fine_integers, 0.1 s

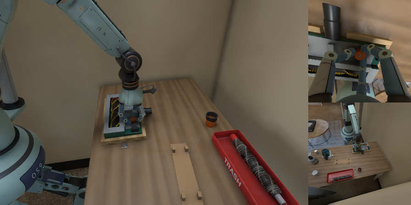R 390 136 54, -1 0 -100, -19 -98 0, 24, tips 0 -19 146, 21 0 146, -11 18 146. Base. Camera 455 -423 517, 3 82 -57, 100 -4 -1
38981,13621,5372,31244,-3075,-182,2428,0,-1937,14592,2051,-30,14555,-1060,1760,14553,0,0,0

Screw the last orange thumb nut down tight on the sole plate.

38895,13529,6749,31375,-2444,193,3548,0,-3086,14587,2893,835,14554,-2274,2105,14552,2,-1,1
